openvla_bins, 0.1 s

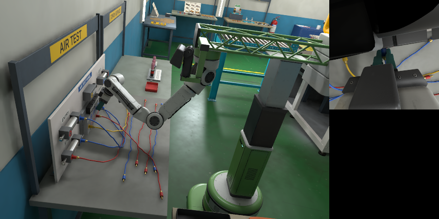R -409 -13 1584, -57 71 42, 4 -49 87, 14. Base. Camera 953, 12 -87 -49

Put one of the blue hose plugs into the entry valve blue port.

133 128 128 128 128 128 0 128 128 128
